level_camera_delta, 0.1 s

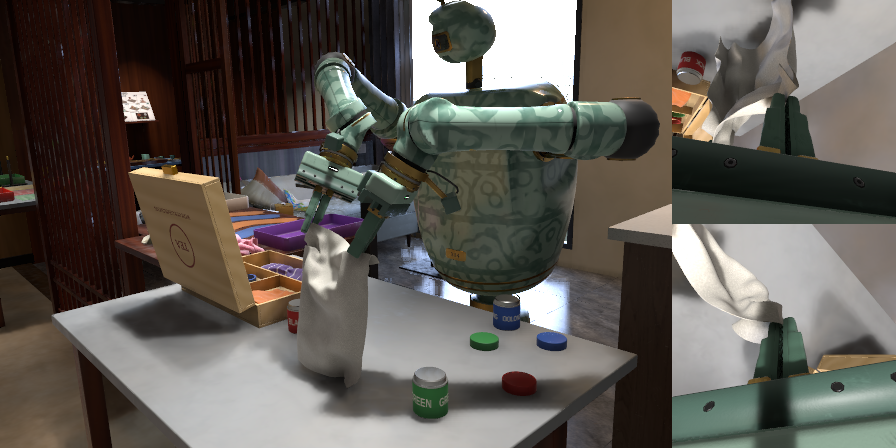R -56 205 951, -39 83 -41, -90 -43 -2, 2. L 23 216 833, -53 85 6, -37 -17 -91, 2. Base. Camera 437, -1 21 98, 100 5 0

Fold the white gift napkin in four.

R500500500500500500498 L500500500500500500498 B500500500
